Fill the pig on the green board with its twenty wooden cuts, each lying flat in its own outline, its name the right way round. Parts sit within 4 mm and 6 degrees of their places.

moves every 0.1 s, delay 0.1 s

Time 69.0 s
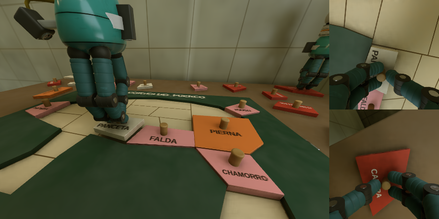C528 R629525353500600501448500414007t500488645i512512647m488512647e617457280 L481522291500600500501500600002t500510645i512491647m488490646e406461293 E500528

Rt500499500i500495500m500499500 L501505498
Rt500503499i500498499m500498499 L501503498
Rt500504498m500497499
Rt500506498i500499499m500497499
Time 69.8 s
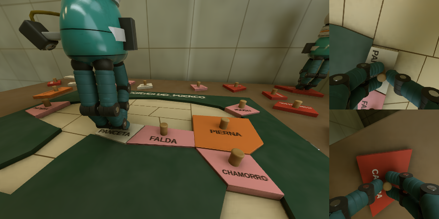C528 R629524353500600500448500414002t500490645i512510647m488510647e617456280 L481524290500600500501500600002t500511645i512492646m488490646e407463294 E500528

R493472497500494500500 Lt500502500i500497500m500497500
R486475494500487500500 Lt500503500i500496500m500496500
R478481490500478500500e508482488 Lt500504500i500495500m500495500
R470486487500470500500e509485488 L500498500t500506500i500492500m500494500
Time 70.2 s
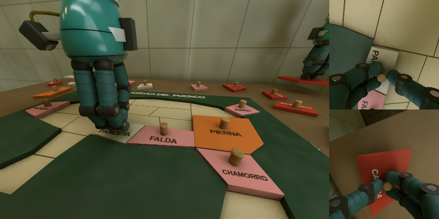C528 R625514352500600501457501410002t500490645i512509647m488510647e618451277 L481524290500600500501500600006t500513645i512490646m488488646e407463294 E500528

R462491484499464500500e509490486 L500487500
R458495482499459500500 L499475501
R456496481500457501500m500496499 L492472506500497500500t500502500
R455497481500457501500 L484476511500492500500
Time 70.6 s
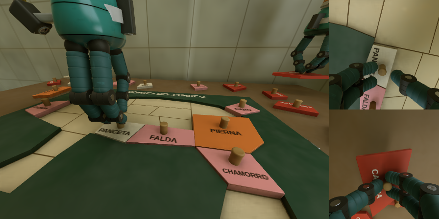C528 R610509345500600501509500400002t500490645i512509647m488510647e622446272 L481518290500600500501500600018t500518646i512483646m488483646e407459294 E500528

R456498482499458500500 L475484517500487500500
R456498482499458500500 L466491524500484501500
R455499481499458501500e497496503 L458495530500480501500
R456500481499458501500e495496505 L454496533500478500500
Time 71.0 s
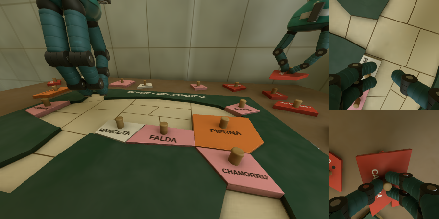C528 R590508336500600501568500427002t500490645i512509647m488509647e623445270 L471510298500600500483500599020t500519646i512482646m488482646e397454288 E500528

R456500482500458500500 L452497534500477500500
R456500482500457500500 L451498534500476500500
R456501481499457501500 L452499534500476500500e483493481
R456501481499458501500 L452500534500476501500e487495485
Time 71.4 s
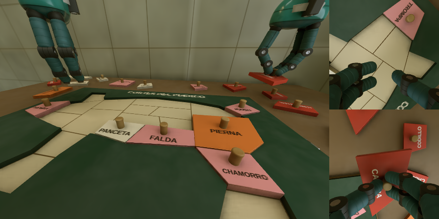C528 R570508328500600501599500484002t500490645i512509647m488509647e620444273 L450509313500600499450501587020t500519646i512482646m488482646e385453277 E500528

R456501482500458500500 L452500534501477501500e490498488
R456502482500457500500 L452502533500477501500
R456502481499457501500 L453502534500477500500
R457505481499459500500 L454505532500477500500
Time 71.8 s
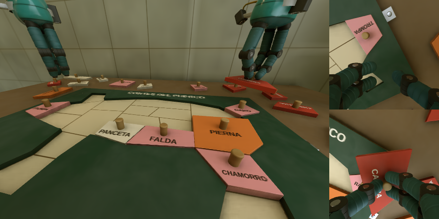C528 R551509320500600501588499547002t500490645i512509647m488509647e613445280 L429509328500600499423500563020t500519646i512482646m488482646e380452272 E500528

R460503483500462500500e477503519 L456504530501478501500
R464504485500465501500e478501516 L461505527501481501500
R472508488499472501500 L470510522500485501500
R480512491499480500500 L479515516500489501500
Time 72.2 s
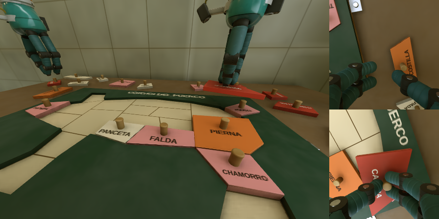C528 R533511312500600500546500589002t500490645i512509647m488509647e603446288 L410511341500600499406501535020t500519646i512482646m488482646e381454273 E500528

R488517495500488500500 L487520510501493501500
R493517497500494501500 L493520505501496500500
R497511498 L497513502
hold
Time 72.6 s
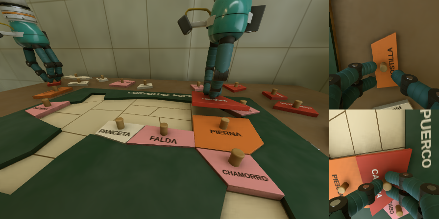C528 R527518309500600500527500596002t500490645i512509647m488509647e599450292 L403519346500600499403500523020t500519646i512482646m488482646e382458275 E500528

hold
hold
R501501501500499500500 L500505500t500496500i500504500m500504500
R501503501500498500500 L501511501t500495500i500505500
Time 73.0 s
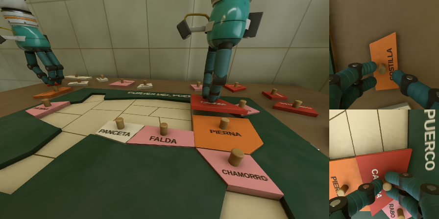C528 R527519309499600500526501596002t500490645i512509647m488509647e599451292 L403520346500600499403500523020t500519646i512482646m488482646e382459275 E500528

R500503500500498500500 L501513501t500495500m500504500
R500503500 L500511501t500495500i500505500m500504500
R500506500 L500506500t500495500i500505500m500504500
R500509500 L500503500t500495500i500505500m500504500
